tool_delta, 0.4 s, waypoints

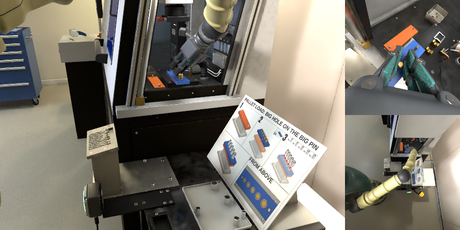R 20 259 1019, -51 71 48, 69 0 73, 15. Camera 630, 0 41 91, 100 0 0

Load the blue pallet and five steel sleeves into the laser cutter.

R536492541499500500493
